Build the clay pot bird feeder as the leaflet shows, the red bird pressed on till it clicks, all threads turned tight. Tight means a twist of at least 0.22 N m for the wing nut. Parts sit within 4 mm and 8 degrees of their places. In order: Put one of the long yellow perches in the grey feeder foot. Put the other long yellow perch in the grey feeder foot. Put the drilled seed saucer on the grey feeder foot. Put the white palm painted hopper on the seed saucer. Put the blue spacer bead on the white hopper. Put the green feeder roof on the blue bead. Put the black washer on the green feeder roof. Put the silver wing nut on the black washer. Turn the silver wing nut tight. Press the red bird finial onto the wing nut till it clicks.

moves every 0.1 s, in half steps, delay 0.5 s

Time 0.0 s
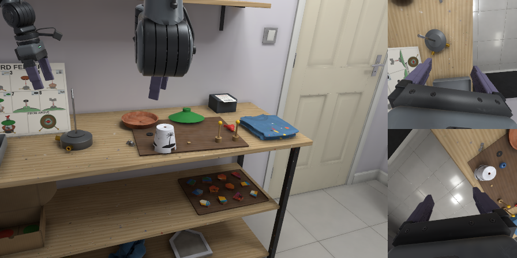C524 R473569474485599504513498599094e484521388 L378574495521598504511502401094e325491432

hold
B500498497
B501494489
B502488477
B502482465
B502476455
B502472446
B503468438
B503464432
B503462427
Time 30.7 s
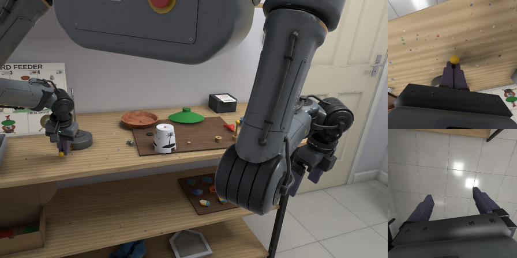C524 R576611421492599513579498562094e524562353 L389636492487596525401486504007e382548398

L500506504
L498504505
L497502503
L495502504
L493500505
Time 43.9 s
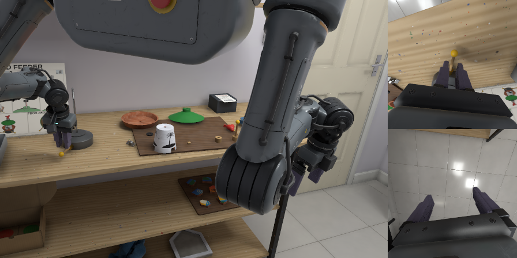C524 R576611422492599514579498562094e524562353 L390627492494597523400492506020e384550399

L616470534517582508500
L617476536519580509500
L617480536521576508500e510518557
L617482536522572510500
L617486538525568511500
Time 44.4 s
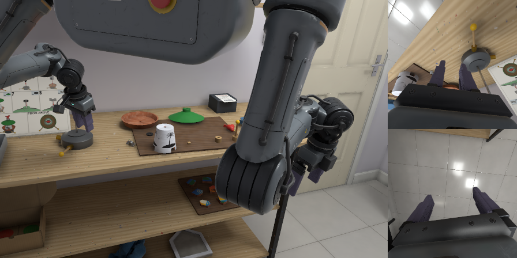C524 R576611422492599514579498562094e524562353 L411611496505595530417487555035e379549405

L615490539526566510500
L615492539527564512500
L615494539530562513500
L616496540532562512500
L614500539534562513500
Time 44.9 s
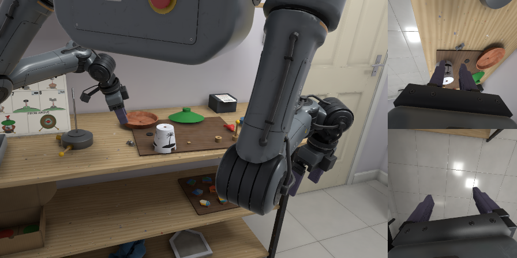C524 R576611422492599514579498562094e524562352 L443604505521590537477468592035e379553422

L614502539535560515500
L614506539538560516500
L614510541541560514500
L614514541545560517500
L613516542548562520500e567494567
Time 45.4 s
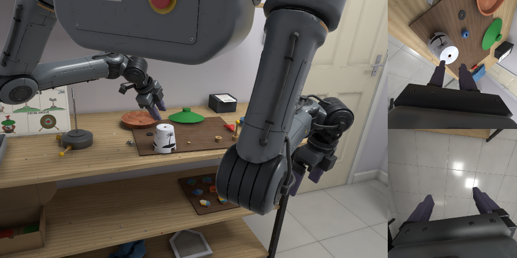C524 R576611422492599514579498562094e524562352 L475602516535583543536446576035e386556441

L613518542554562522500
L607524540558562522500
L596528539563560523500
L583530535563558524500
L568530529561552523500
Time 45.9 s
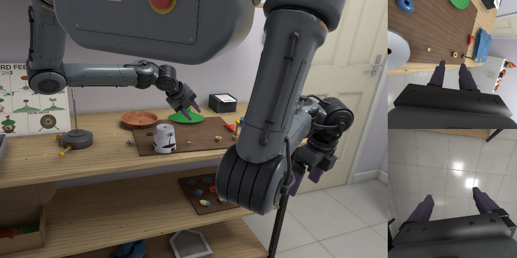C524 R576611422492599514579498562094e524562352 L506605527549573548575437520035e399555463

L552528523557546521500
L532524514544534516500
L517516510529520511500
L506508504516510506500
L503502501
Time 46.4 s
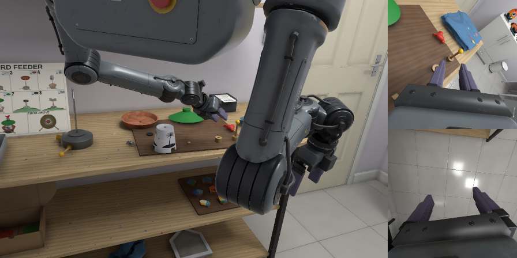C524 R576611422492599514579498562094e524562353 L534611537563558552576466445035e419551478

hold
hold
L512514508
L523530518497498499500
L535540526
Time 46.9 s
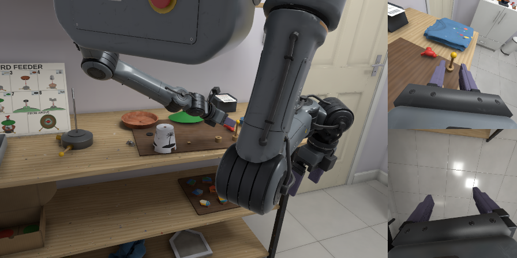C524 R576611422492599514579498562094e524562353 L542617541570548552560501420035e429549483

L539540529
L533530525
L523520518
L511510510
L503504503
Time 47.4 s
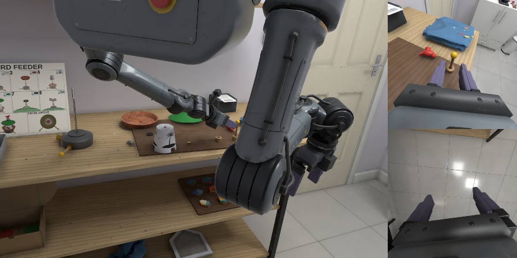C524 R576611422492599514579498562094e524562353 L544620543570549552560500420035e434549482

hold
L497500499500500500465
hold
hold
hold
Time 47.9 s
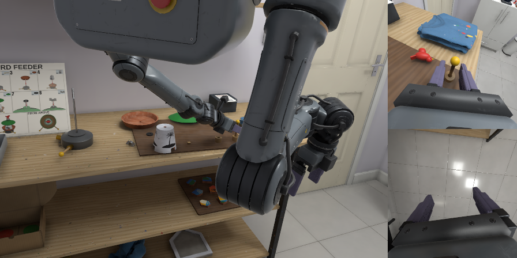C524 R577611422492599514579498562094e524562353 L552627549570548552560500420035e453548478

hold
hold
hold
hold
hold
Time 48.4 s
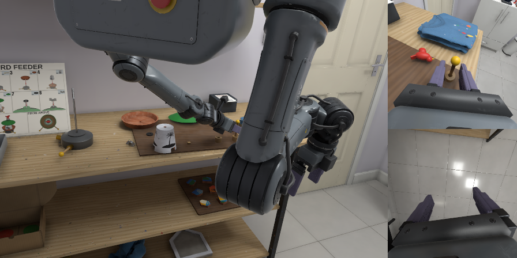C524 R576611422492599514579498562094e524562353 L552627549570548552560500420028e453548478

hold
L501482502
L500460500
L491438495497500499500
L479426487495498498500
L457426471489492496500
L435434457483488492500
